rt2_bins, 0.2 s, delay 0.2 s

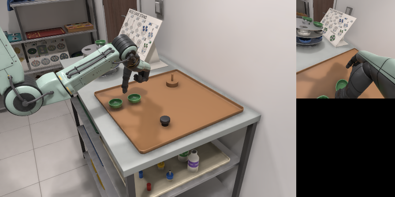R 575 -8 83, -3 26 -97, 99 17 2, 57, tips 19 4 149, 19 108 150, 8 52 89, -13 48 80. Base. Camera -34 -709 562, 61 61 -51, 69 -72 -3

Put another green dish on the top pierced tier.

0 127 126 125 129 128 129 130 128 128 128 128 128 128 128 128 128 128 128 128 128 128 128
